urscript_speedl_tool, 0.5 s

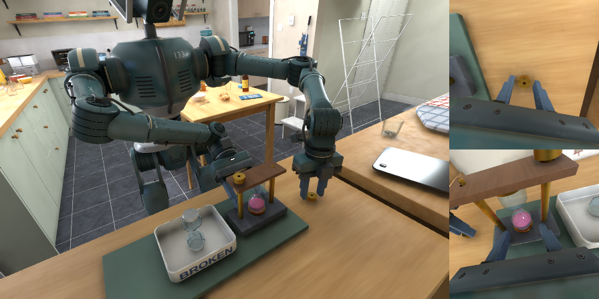R 36 391 430, 41 55 -73, -87 0 -49, 61. L 212 414 464, 0 100 1, 98 0 19, 38. Base. Camera 437, -3 49 87, 100 7 0

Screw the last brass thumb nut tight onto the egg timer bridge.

speedl(in_tool([0.000, 0.000, 0.000, 0.00, 0.00, 0.00]), a=5) # right
rq_move(114) # right
speedl(in_tool([-0.001, 0.001, 0.009, 0.00, 0.00, 0.00]), a=5) # left
rq_move(203) # left
set_base([0.000, 0.000, 0.000])
